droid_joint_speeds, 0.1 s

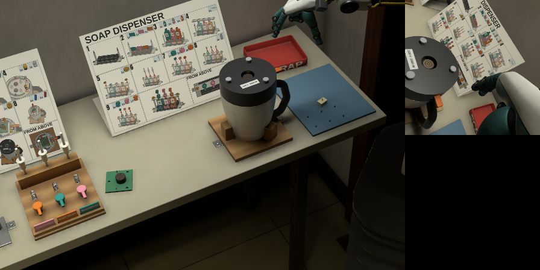R joints -3 70 122 52 -67 33, 439 -407 1087, 0 0 -100, 100 0 0, 96, tips 15 -12 123, 24 105 124, 6 106 125, -10 40 66, -22 39 60. Torso joints 452. Base. Camera -31 959 2150, 36 -62 -70, -90 -43 -7

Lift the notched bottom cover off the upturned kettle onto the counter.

[-0.03, 0.04, 0.01, 0.01, 0.03, 0.03, 0.00, 0.000, 0.000, 0.000, 0.000, 0.000, 0.000, 0.000, 0.000, 0.000, 0.000, 0.000, 0.000, 0.000, 0.000, 0.000, 0.000, 0.013, -0.136, 0.45]
